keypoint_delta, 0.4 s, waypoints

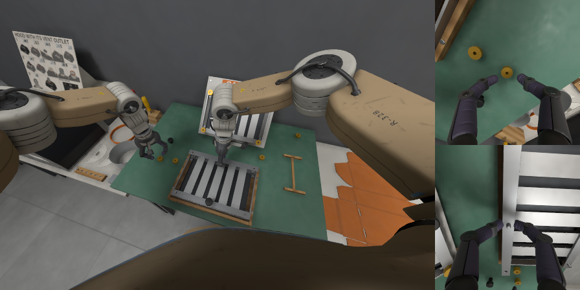R 23 546 319, 0 100 -1, -28 -1 -96, 14, tips 0 -14 145, 0 17 146. L -271 559 349, 0 100 0, -88 0 -47, 33, tips 0 26 146, 0 -24 147. Base. Camera 607, 0 81 59, 100 0 0

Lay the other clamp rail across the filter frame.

R500511502497499485505499513t500535477i500447456 L500500500496500497504500502t500500500i500500500 B500500500
